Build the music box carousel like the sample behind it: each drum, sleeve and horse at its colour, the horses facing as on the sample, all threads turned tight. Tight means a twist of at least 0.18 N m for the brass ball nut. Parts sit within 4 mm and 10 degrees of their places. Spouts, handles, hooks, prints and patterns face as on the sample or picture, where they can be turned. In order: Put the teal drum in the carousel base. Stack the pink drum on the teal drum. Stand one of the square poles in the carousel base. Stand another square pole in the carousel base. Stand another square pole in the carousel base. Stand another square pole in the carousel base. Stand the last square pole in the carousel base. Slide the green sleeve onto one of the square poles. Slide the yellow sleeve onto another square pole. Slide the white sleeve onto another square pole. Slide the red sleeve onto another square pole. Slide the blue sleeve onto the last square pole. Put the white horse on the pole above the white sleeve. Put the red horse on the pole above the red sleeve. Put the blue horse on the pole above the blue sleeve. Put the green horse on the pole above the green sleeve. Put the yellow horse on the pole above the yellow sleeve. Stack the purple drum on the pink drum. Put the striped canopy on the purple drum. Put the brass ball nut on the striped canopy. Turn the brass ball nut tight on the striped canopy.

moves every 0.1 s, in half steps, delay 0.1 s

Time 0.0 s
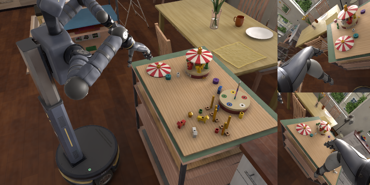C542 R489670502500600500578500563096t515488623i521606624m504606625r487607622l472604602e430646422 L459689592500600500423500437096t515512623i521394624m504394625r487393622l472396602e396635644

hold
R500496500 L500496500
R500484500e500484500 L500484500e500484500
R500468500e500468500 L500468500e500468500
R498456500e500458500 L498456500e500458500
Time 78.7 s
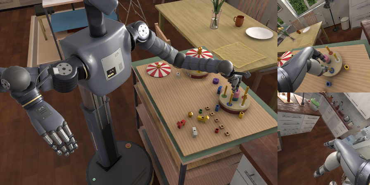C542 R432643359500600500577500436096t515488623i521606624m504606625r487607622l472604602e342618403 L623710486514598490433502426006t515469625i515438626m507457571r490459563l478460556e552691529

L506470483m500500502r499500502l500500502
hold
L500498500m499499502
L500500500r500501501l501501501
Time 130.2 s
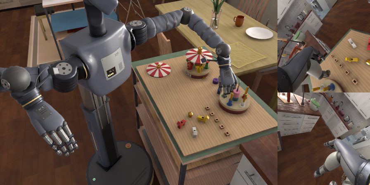C542 R432643359500600500577500436096t515488623i521606624m504606625r487607622l472604602e342618403 L598707472507600500495501600026t515484625i516430625m506456573r490460566l479460559e559639562

L466520473500536500500t499497500i499499500l500501500
L466522471500536500500
L466526471500536500500t500498500
L465526469500536500500
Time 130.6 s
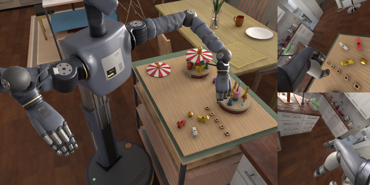C542 R432643359500600500577500436096t515488623i521606624m504606625r487607622l472604602e342618403 L590712464507600497526501597023t515480625i515427625m506457574r490460567l479461559e563641555

L463526468500538500500
L463526468500538500500
L463526466500536500500e518512451
L465528469500536500500e516510452
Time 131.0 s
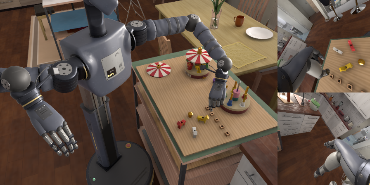C542 R432643359500600500577500436096t515488623i521606624m504606625r487607622l472604602e342618403 L582718457506600496552501585023t515480625i515427626m506457574r490460567l479461559e567644546

L465528469500536500500
L465530469500536500500
L466528471500536500500
L467528473502536500500
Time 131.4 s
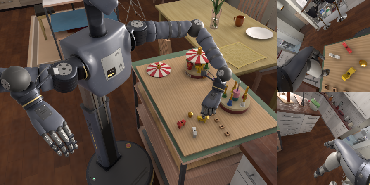C542 R432643359500600500577500436096t515488623i521606624m504606625r487607622l472604602e342618403 L575723451505600494571501570023t515480625i515427626m506457574r490460567l479461559e569647538

L469526474500536500500
L471526474500538500500
L475524477500538500500e503512445
L476524480500536500500
